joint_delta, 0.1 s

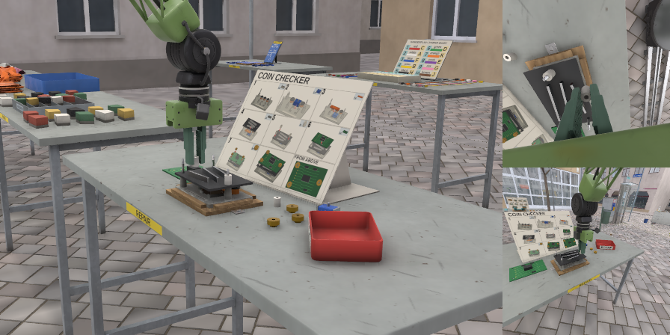R joints -3 35 108 0 38 -87, 807 44 947, 0 0 -100, -100 -1 0, 15. Torso joints 603. Base. Camera 264 -1069 1245, 51 83 -24, 85 -52 0

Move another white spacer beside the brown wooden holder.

R534510521496470469493
